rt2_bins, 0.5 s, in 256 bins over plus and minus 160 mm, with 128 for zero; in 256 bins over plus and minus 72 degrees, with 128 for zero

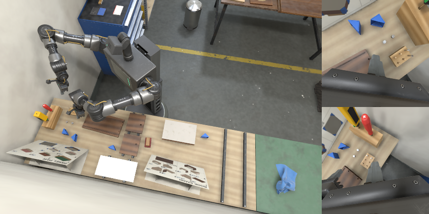R 529 -290 224, 42 -7 -91, -16 -99 0, 0. L 561 -98 117, 42 -7 -91, -17 -99 0, 0. Base. Camera 453 719 1518, -28 -28 -92, -73 69 1

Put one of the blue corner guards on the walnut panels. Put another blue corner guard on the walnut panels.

0 128 128 128 128 128 128 255 128 128 128 128 128 128 254 127 128 154
